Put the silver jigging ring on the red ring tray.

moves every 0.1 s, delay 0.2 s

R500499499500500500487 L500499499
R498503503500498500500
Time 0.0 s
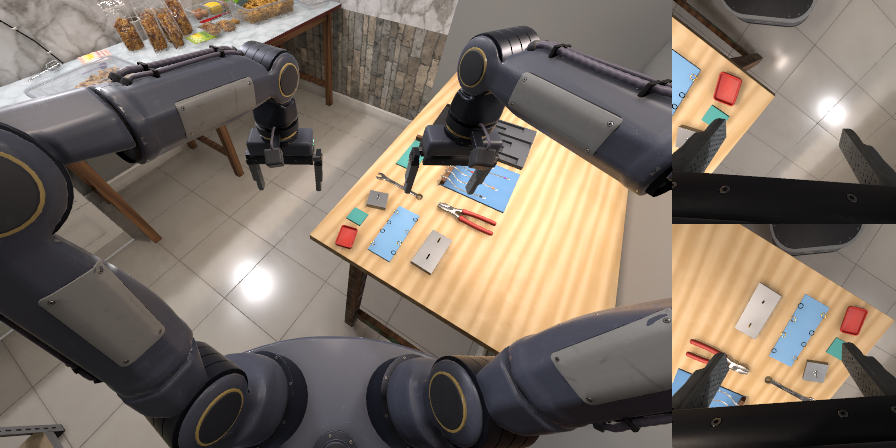C555 R553602340500600500400500502110e582538267 L479609349500600500400500502110e439537283

R496509510500495500473
R492517520500492500500
R489524528500489500475
R487530535500487500500
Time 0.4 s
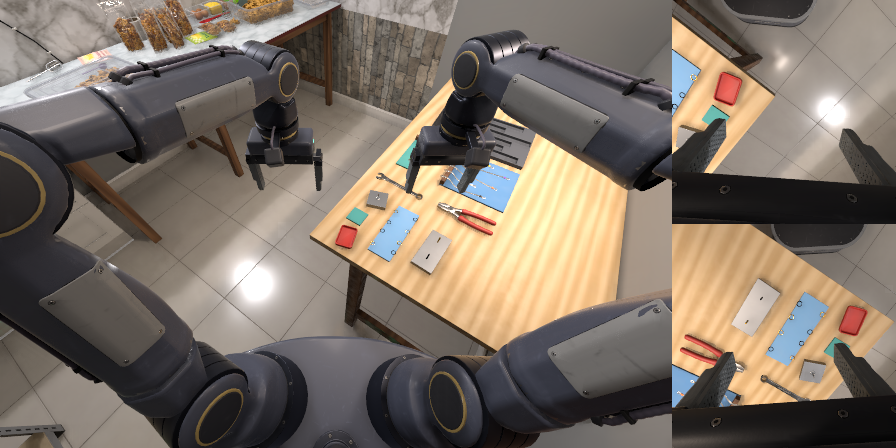C555 R552604343500600500400500497087e582538270 L479609349500600500400500502110e439537283

R486533537501487500487
R487533537501488500500
R487533536501488500487
R487534536501487500500
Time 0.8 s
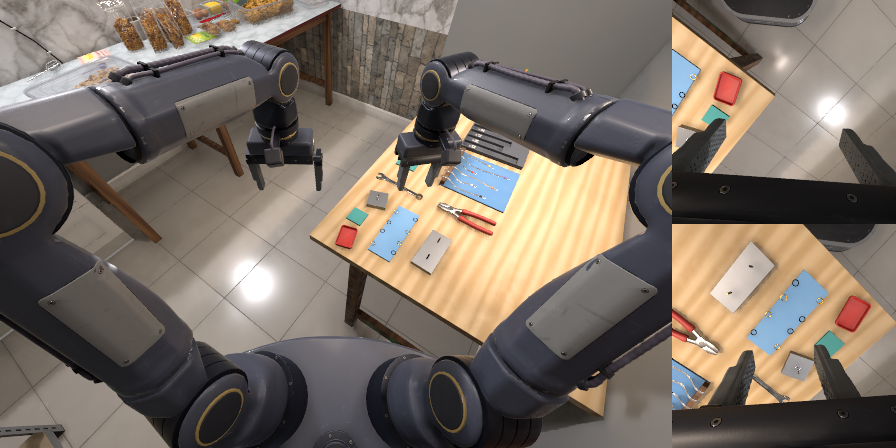C555 R547617358500600499402500480057e580542286 L479609349500600500400500501110e439537283

R486536536501487500486
R487536533501487500500
R488537533501487500500
R489535529501488500500
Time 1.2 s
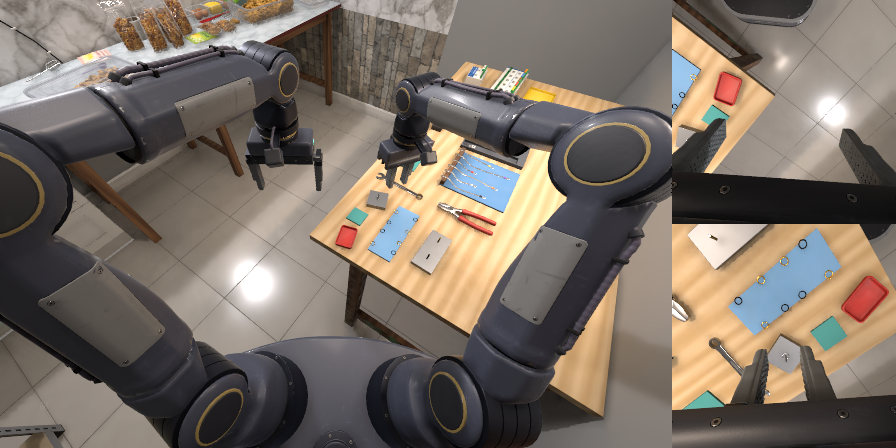C555 R541632373500600499408500462030e576551304 L479609349500600500400500501110e439537283

R491532525500488500500
R493525518501488500500
R495518512501490500500
R497510506501494500500
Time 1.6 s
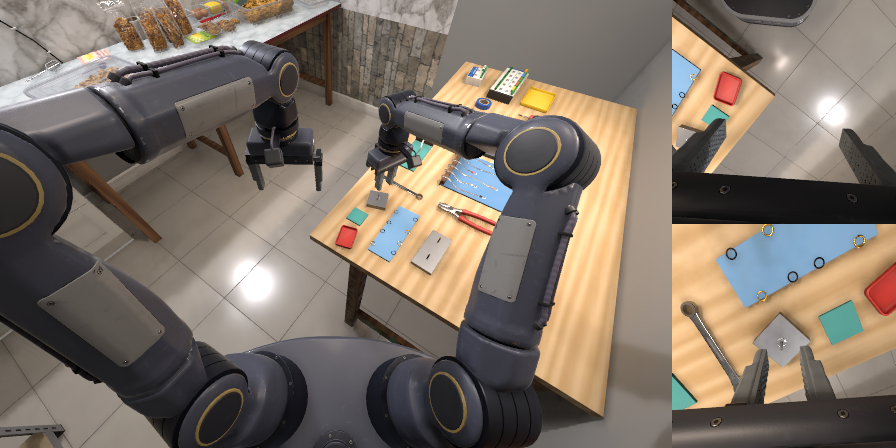C556 R537647385500600499416500446030e571563317 L479609349500600500400500501110e439537282

hold
R500499500
hold
hold
hold
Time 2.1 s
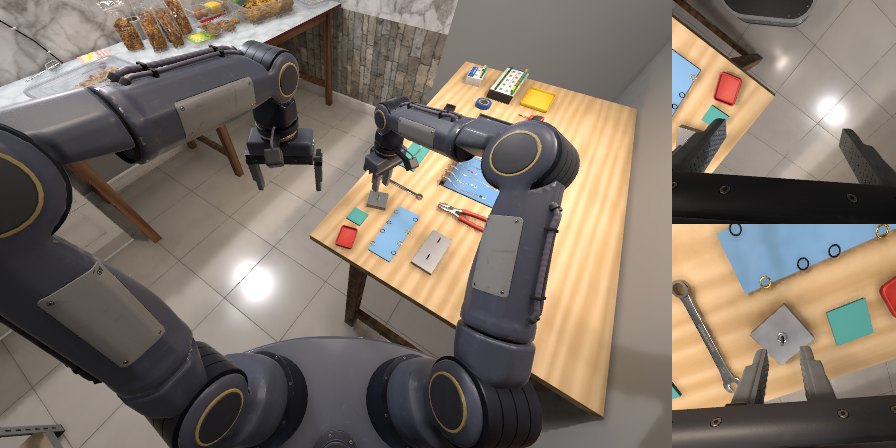C555 R536651388500600500420500440030e570567321 L479609349500600500400500502110e439537282

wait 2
R501498498
hold
R500499499
hold
R500502499
R500509500
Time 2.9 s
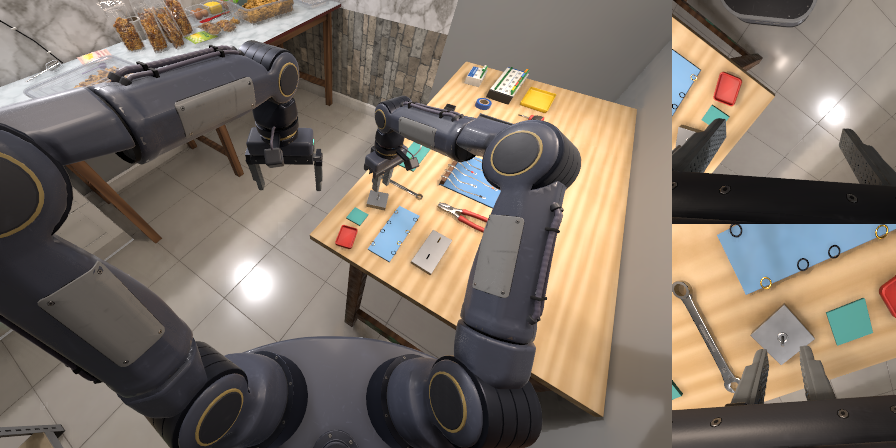C555 R536650387500600500420500440030e570567321 L479609349500600500400500502110e439537282

R501517501
R500523500
R500523499
R500521499
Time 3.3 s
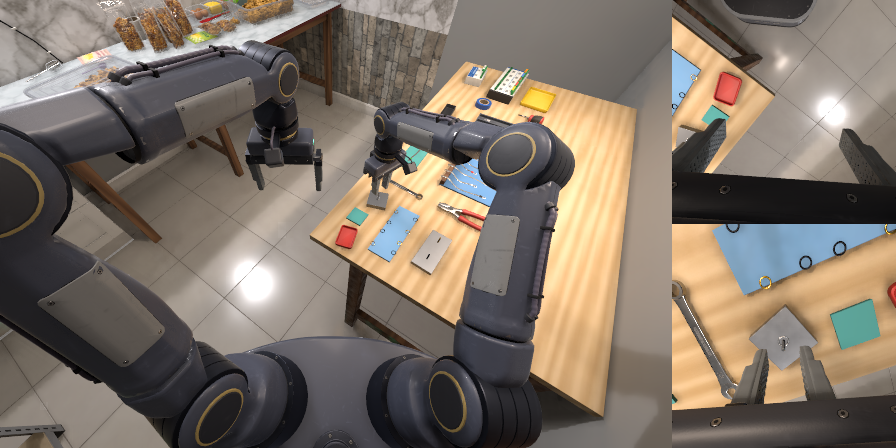C555 R536655388500600500420500440030e569569322 L479609349500600500400500502110e439537282

R500516499
R500511499
R500508499e503507504
hold
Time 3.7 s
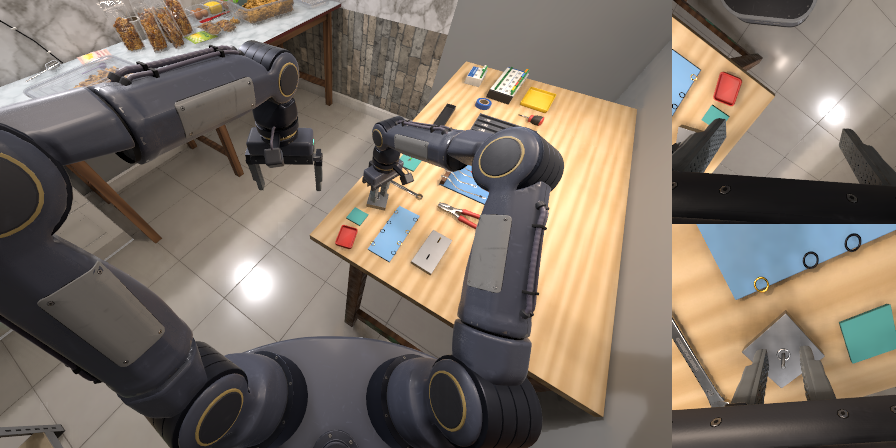C555 R536664388500600500420500440030e569573325 L479609349500600500400500502110e439537282

R500503500
hold
hold
R500503499500500500491
hold
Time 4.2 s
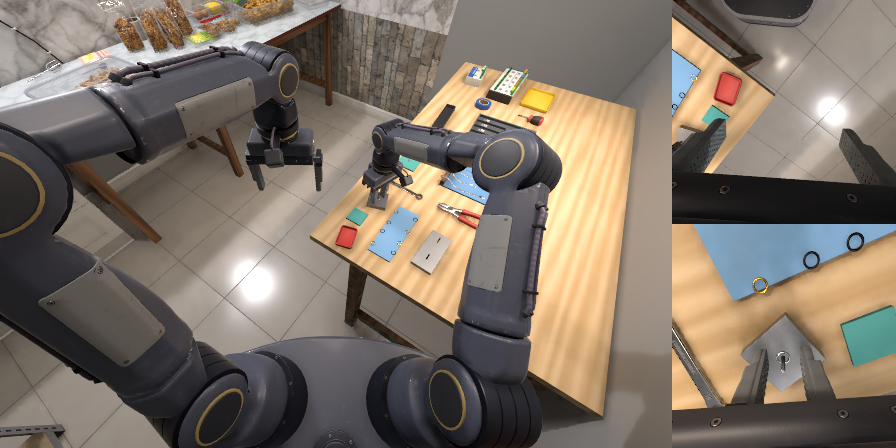C555 R536665388500600500420500440030e570574325 L479609349500600500400500501110e439537283

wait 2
R500503499500500500491
hold
R501503499500500500494
hold
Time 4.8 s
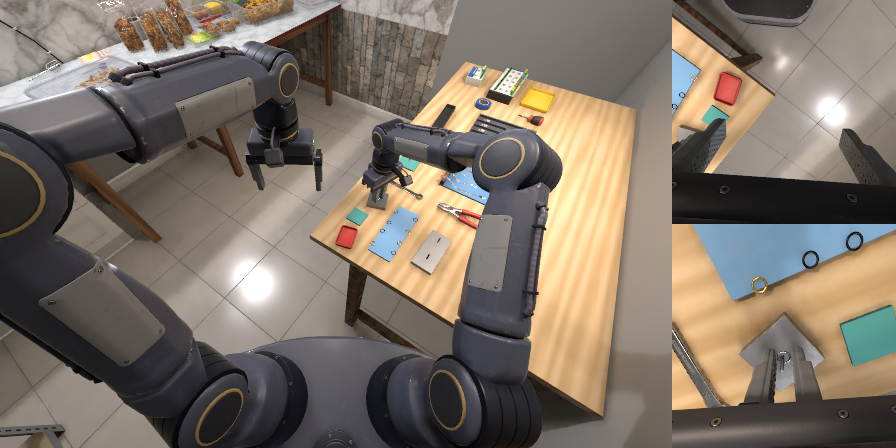C555 R536665388500600500420500440014e570573325 L479609349500600500400500501110e439537283

R501503499500500500494
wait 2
R501497499
R501491499
R500480500
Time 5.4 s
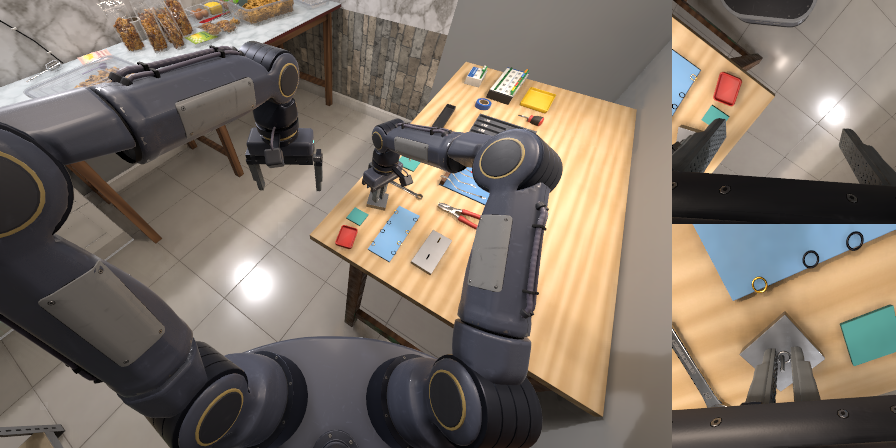C555 R536665388500600500420500440013e570573325 L479609349500600500400500502110e439537283

R499473498500499500500
R494474492500497500500
R489480484500494500500
R482486476500490500500
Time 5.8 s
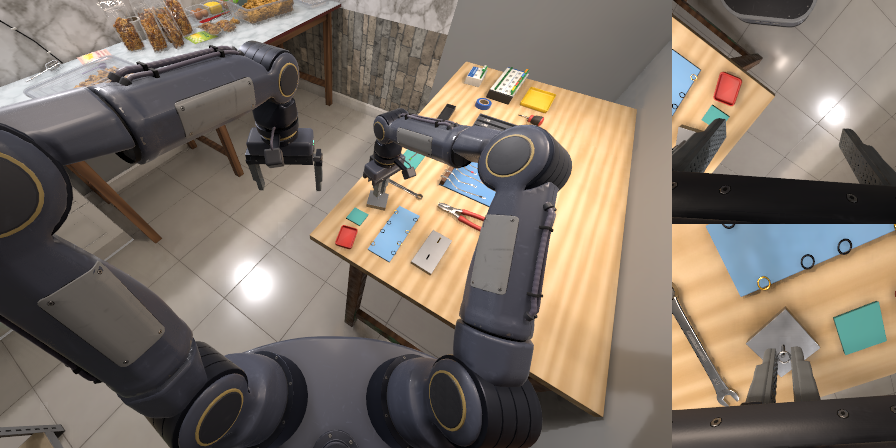C555 R536657387500600500421500439013e570570323 L479609349500600500400500502110e439537282

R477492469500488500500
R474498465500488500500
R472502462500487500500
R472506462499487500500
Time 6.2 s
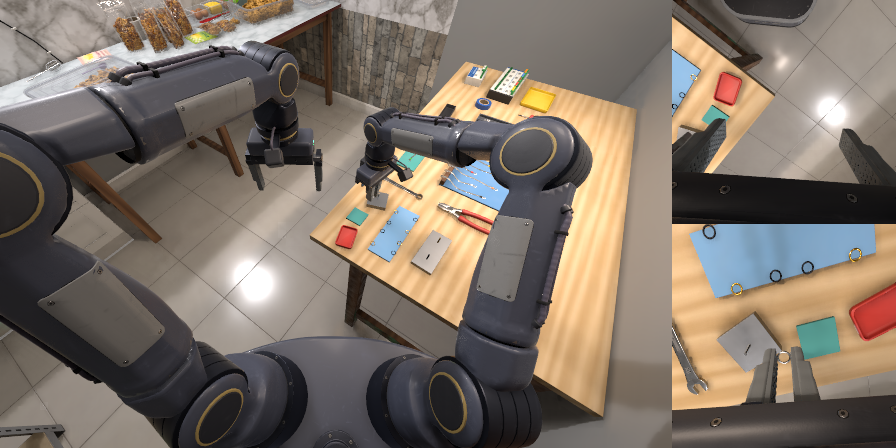C555 R526652375500600500432500427013e570562317 L479609349500600500400500502110e439537283

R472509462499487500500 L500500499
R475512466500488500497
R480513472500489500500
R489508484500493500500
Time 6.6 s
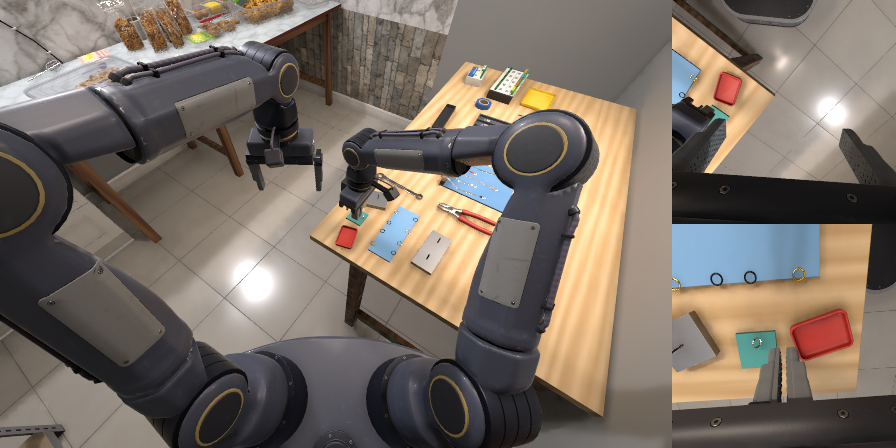C555 R516655361500600500445500416004e567559315 L479609349500600500400500502110e439537283

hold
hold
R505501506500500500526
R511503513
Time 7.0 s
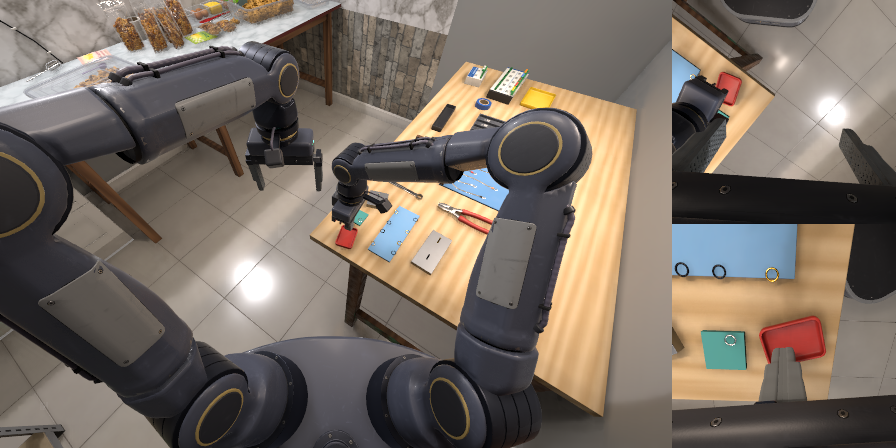C555 R512658356500600500452500412000e565559315 L479609349500600500400500501110e439537283

R516505520
R518507522
R516509520
R513510516
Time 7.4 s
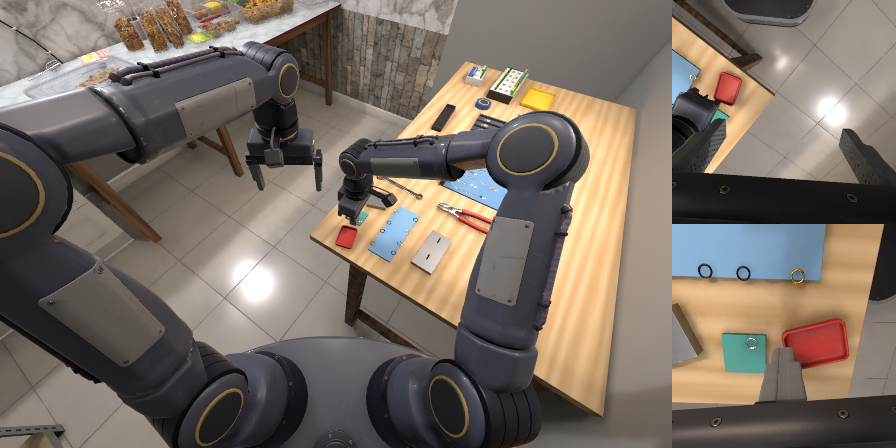C555 R518660364500600500452500412009e567562317 L479609349500600500400500501110e439537283

R508511510
R503512504
R500511500
R500508499
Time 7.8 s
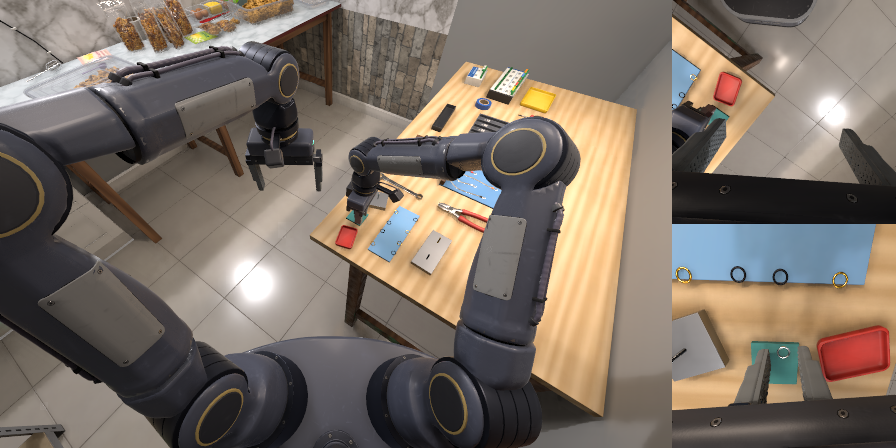C555 R522665369500600500452500412026e568565320 L479609349500600500400500501110e439537283

hold
R500502499
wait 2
R500502499500500500491
hold
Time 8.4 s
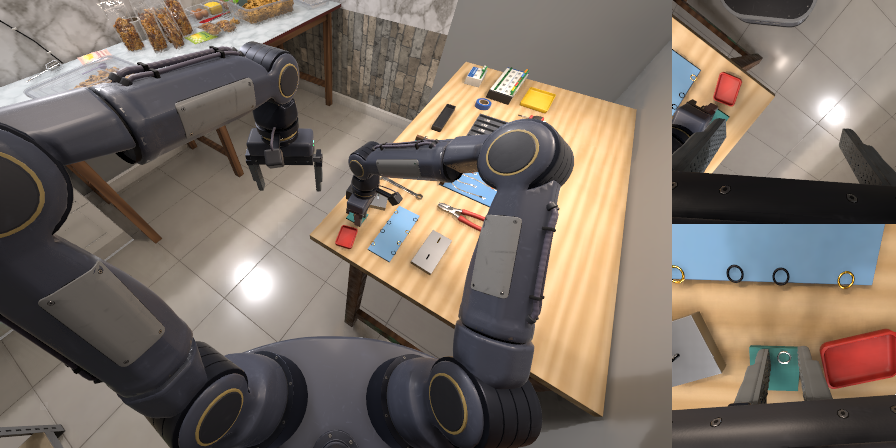C555 R522667369500600500452500412026e568566321 L479609349500600500400500501110e439537283

hold
hold
R501502500500500500492
hold
R501502499501500499494
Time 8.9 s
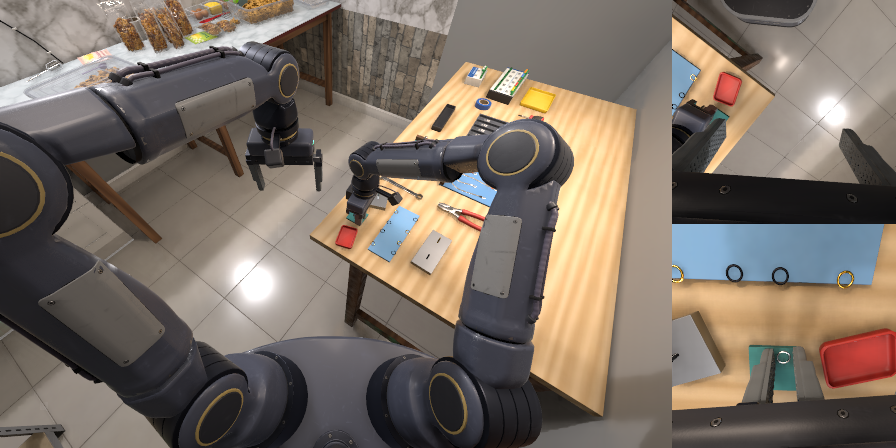C555 R522667369500600500452500412017e568567321 L479609349500600500400500501110e439537283

hold
R501502499500500500500
hold
hold
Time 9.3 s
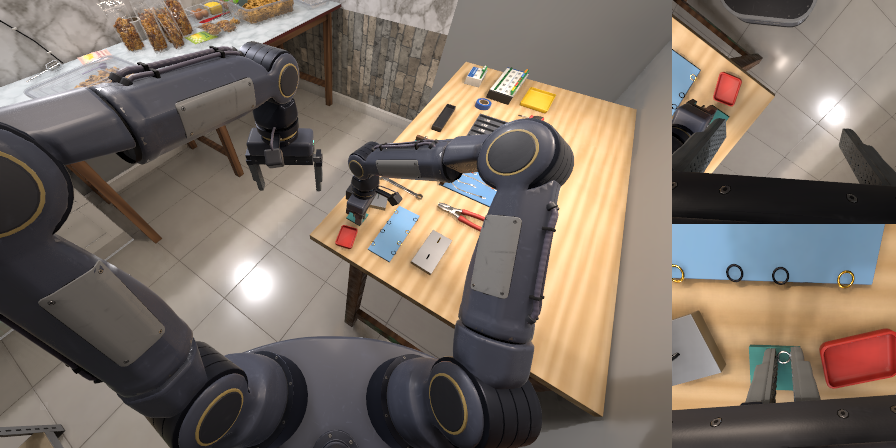C555 R522667369500600501452501412013e567566321 L479609349500600500400500502110e439537283

R500497499
R499491497
R496484493
R492481488
